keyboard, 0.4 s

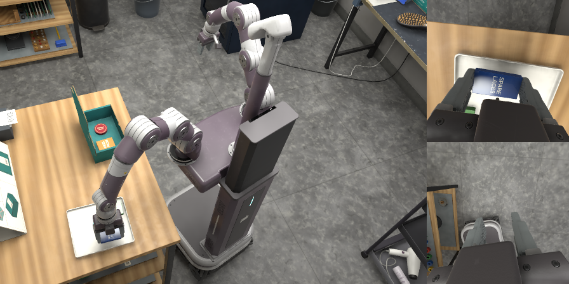R 147 1463 1596, -11 98 14, 79 0 62, 44. L -179 1536 643, 5 99 -14, -95 0 -32, 73. Base. Camera 2400, 11 81 58, 99 -13 0

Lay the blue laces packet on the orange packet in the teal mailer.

L> r2 w12 x2
